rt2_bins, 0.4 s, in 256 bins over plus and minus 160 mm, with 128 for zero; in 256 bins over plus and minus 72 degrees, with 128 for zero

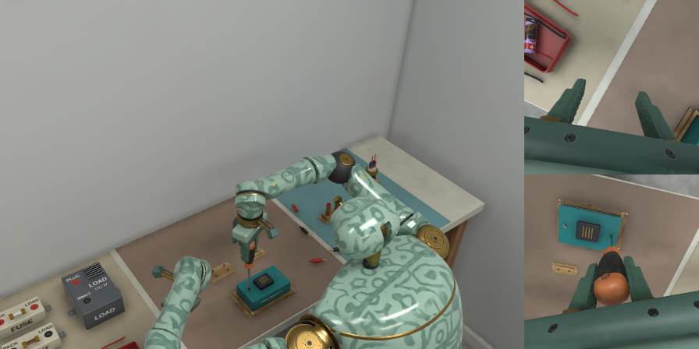R 457 69 214, 1 0 -100, -28 96 0, 33. L 489 306 131, 34 5 -94, 16 -99 1, 66. Base. Camera -365 853 1373, 56 -56 -61, -70 -72 2

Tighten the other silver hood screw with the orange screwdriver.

0 128 128 128 129 128 39 255 128 128 128 128 128 128 102 128 128 128
